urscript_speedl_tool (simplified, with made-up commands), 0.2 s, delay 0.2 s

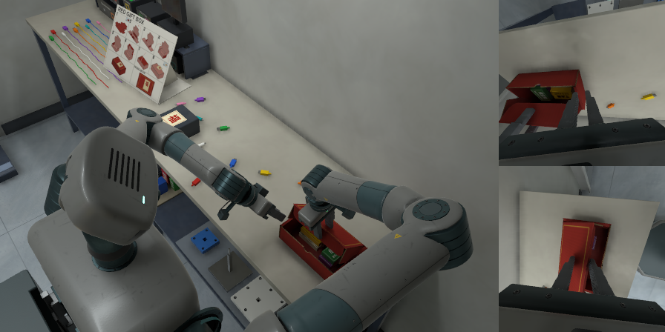R 224 1011 707, 19 97 16, -74 25 -63, 36. L 97 1050 787, 56 80 22, -59 20 78, 18. Base. Camera 1988, 1 73 69, 100 -1 0

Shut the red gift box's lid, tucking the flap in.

right: speedl(in_tool([0.000, 0.049, 0.038, 0.33, -0.02, 0.02]), a=5)
right: rq_move(193)
left: speedl(in_tool([0.151, 0.095, -0.167, 0.03, 0.73, 0.07]), a=5)
left: rq_move(195)
set_base([0.000, 0.000, 0.00])
